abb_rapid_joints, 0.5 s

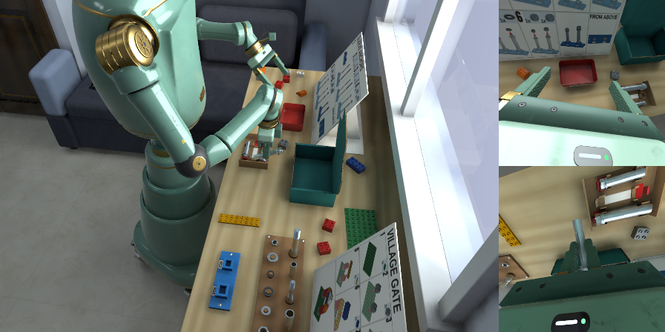R joints 27 15 -49 103 77 -135 105, 365 -85 105, 2 -1 -100, 4 100 -1, 16. L joints -17 36 -8 134 41 -67 29, 376 241 176, 67 -25 -70, -35 -94 -1, 110. Torso joints 431. Base. Camera 416 -1011 980, -8 70 -71, 99 12 0
T_ROB_R: MoveAbsJ [26.6,15.1,-48.8,103.2,77.2,-134.5,104.9], vmax, fine, tool0;
T_ROB_R: g_MoveTo 15.6;
T_ROB_L: MoveAbsJ [-17.0,36.0,-7.6,133.5,41.4,-67.4,28.7], vmax, fine, tool0;
T_ROB_L: g_MoveTo 110.0;
Set_torso [430.7];
Set_base [0.0,0.0,0.0];

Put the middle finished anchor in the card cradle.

T_ROB_R: MoveAbsJ [32.9,6.7,-57.6,94.1,87.1,-142.2,83.1], vmax, fine, tool0;
T_ROB_R: g_MoveTo 0.4;
T_ROB_L: MoveAbsJ [-17.1,36.0,-7.6,133.5,41.4,-67.3,28.7], vmax, fine, tool0;
Set_base [0.1,0.1,0.0];
